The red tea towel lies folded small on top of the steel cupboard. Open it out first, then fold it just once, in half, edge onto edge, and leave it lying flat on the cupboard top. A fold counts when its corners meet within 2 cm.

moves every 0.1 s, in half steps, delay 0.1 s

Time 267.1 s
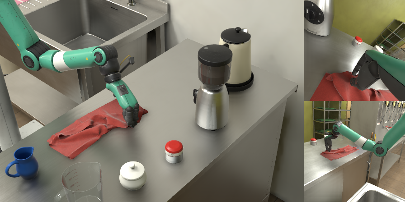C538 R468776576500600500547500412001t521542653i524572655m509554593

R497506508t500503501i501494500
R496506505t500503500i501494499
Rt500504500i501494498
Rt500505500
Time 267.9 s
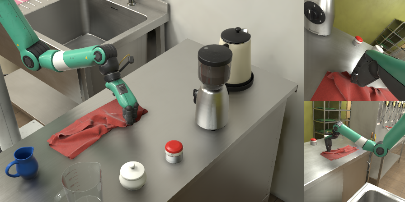C538 R467776577500600501547501412000t521547654i525566655m509554593

Rt501513496i502487496
Rm500500496
Rm500500496
R498490499498502499500t502511497i502488496m500500496
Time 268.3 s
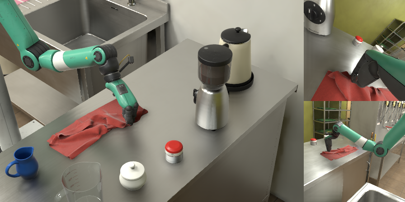C538 R467776577500600501547501412000t521550653i525563655m509554589

R497470498492504497500t502512497m500500496
R498452499488506496500i502487495m500500496
R498444499487508494500m500500496
R497444498487510494500m500500496
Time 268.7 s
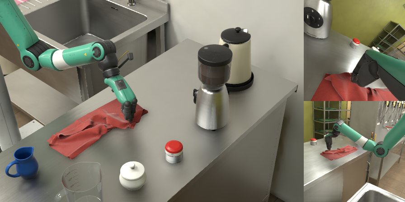C538 R467770577502600496544495410000t520549653i525563655m509554583

R496448499489508494500m500501497
R498464499492504497500t503512496i502489496
R501486498m500502499
Rm500501499
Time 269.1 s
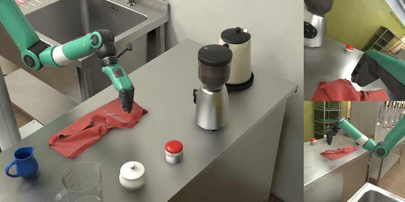C538 R467759576506599487539486409000t520550653i525564655m509555579

R500500500t502508497i501492497m500501498
Rt502502499i501498499m500500499
R502508501508500503500t501499500i500501500m500500501
R504522501518498509500t501490500i499510501m500499507
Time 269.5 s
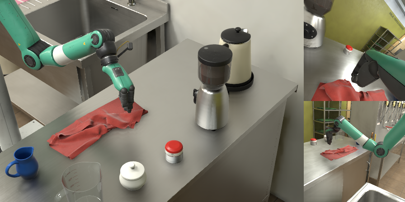C538 R467759576505599488539487409000t520550653i525565655m509556578

R507528498524496512500t501481501i498519501m500499509
R507526498527496511500t501481500i497523500m500497511
R506524499528496512500i498514499m500499509
R504526498528496512500
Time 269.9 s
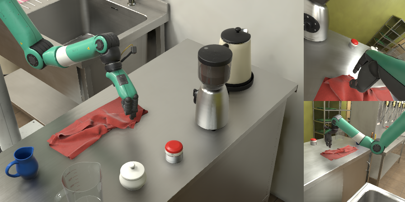C538 R468765577496600507541508409017t521532653i523585656m509553589

R504528498525498510500
R504532498519498508500
R503532500512498504500
R500526500i500499500
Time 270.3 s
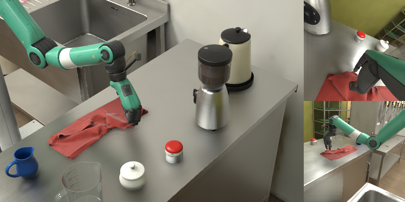C538 R468772577488596524542526413022t521529653i522588655m509554593

R500514500500500500500t500501500
R500508500
R501506496
R506506487i500501500
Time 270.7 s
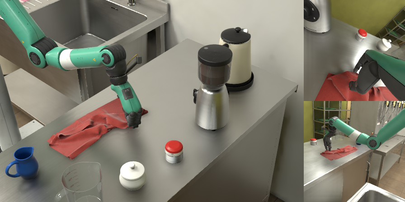C538 R469774577488596524542527413020t521529653i523585654m509554593

R509506479
R509504476i499504501
R507502478i499505501
R508504481i499506501
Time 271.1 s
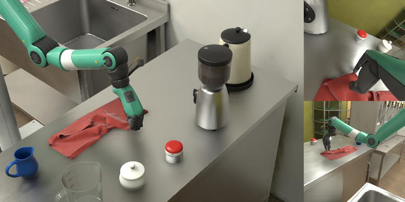C538 R471774572488596525542527413018t521530653i523583654m509554593

R506504487i499506501
hold
Ri499507501
Ri499507501
Rt500499500i499508501
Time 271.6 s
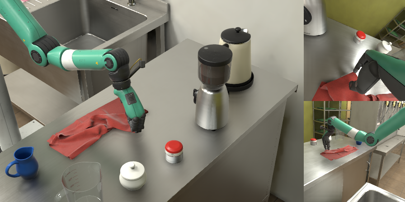C538 R472774570488596524542527413019t521530653i523584654m509554593

R499506502494500498500t500495500i498513501
R499508504485500493500i498513501
R497510508479500491500i498513501
R495512506479500491500i498510500
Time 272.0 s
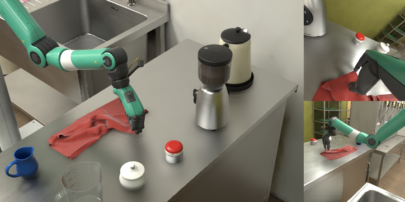C538 R472774570492598517543519412026t521526653i522591655m509554593

R495512506479500491500i499508500
R497512508479500491500
R497510508485500493500t500502500i500500499
R498506503492500497500t501510499i502488499m500500498
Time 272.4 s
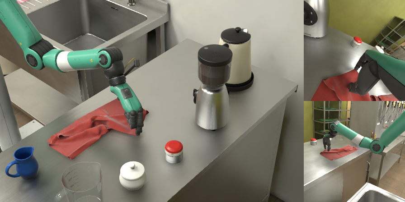C538 R472776571500600501544501410031t521525653i521598655m509554593

Rt502520496i503476496m500499496
Rt503529492i505469493
Rt502520495i503480495m500500496
Rt500506500i500495500m500500496
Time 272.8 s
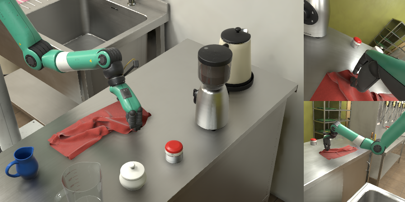C538 R471777571500600499544499410000t523548648i525571650m509553589

Rt499497503i499503503m500500496
Rt499498502i499501502m500500496
R501500498t499501501i500499501m500500496
Rt500503500i500497500m500500496
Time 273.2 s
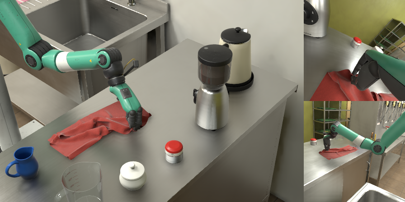C538 R471776571500600499544499410000t523547650i525572652m509553584

R501500498t500504500i500497500
R501500498t500504500i500497500m500501498
hold
R500500497t500504499i501496499m500502498
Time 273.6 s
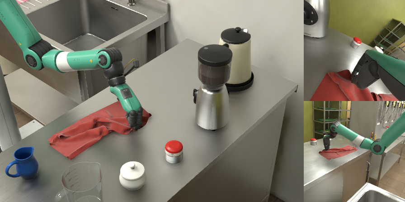C538 R472776570500600499544499410000t522550651i525570653m509554580

Rt500505499i501495499
hold
R501502498
Rt500506498i501494498
hold
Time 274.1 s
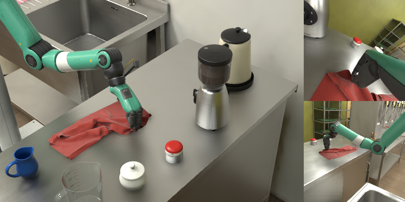C538 R472776570501600499544499410000t522550651i525569653m509556579

hold
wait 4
R496484505497502498500
R494464511492504497500
R493454515488504496500
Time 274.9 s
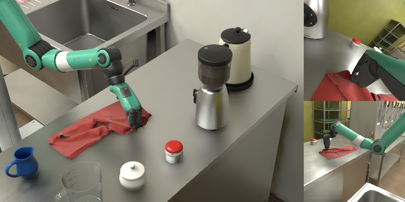C538 R471774571502600497543497410000t522550651i525569653m509556579

R493452515488506496500
R492454514490506497500
R493460512492504497500
R497476508
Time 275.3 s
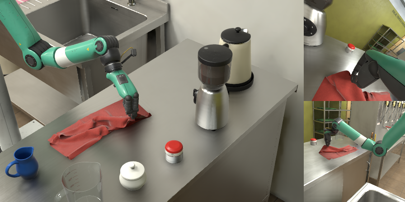C538 R470763574505599488539487409000t522550651i525569653m509556579

hold
hold
hold
hold
R500494500497500500500
